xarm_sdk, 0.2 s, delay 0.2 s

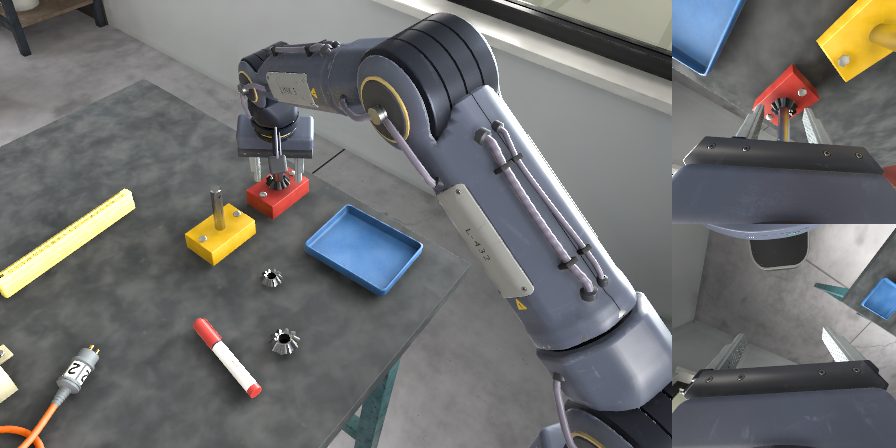R 377 14 1220, 0 0 -100, 0 100 0, 110. L 528 591 909, 25 3 -97, -11 99 0, 56. Camera -162 474 1506, 70 1 -71, 8 -100 6
right.set_servo_cartesian([377.0, 14.2, 1220.3, -179.9, -0.1, 179.9])
right.set_gripper_position(850)
left.set_servo_cartesian([528.3, 591.5, 908.5, -180.0, 14.8, -173.8])
left.set_gripper_position(432)

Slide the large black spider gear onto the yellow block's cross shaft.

right.set_servo_cartesian([377.1, 14.1, 1220.3, -180.0, -0.1, 179.9])
left.set_servo_cartesian([528.9, 592.1, 896.3, -180.0, 14.9, -173.8])
